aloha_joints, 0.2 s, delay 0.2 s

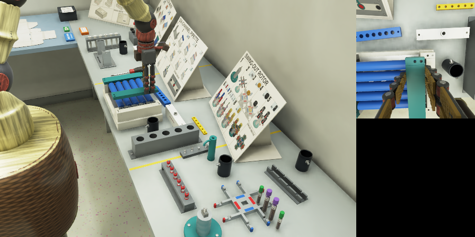R joints -33 29 32 81 0 38 -148, 547 336 160, 0 0 -100, 1 -100 0, 40. Torso joints 338. Base. Camera 205 -851 886, 31 75 -59, 93 -36 3
[-0.575, 0.498, 0.558, 1.417, 0.001, 0.666, -2.582, 0.30, 0.338, 0.000, 0.000, 0.000]

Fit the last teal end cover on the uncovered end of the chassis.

[-0.576, 0.513, 0.568, 1.415, 0.002, 0.640, -2.582, 0.24, 0.338, 0.000, 0.000, 0.000]
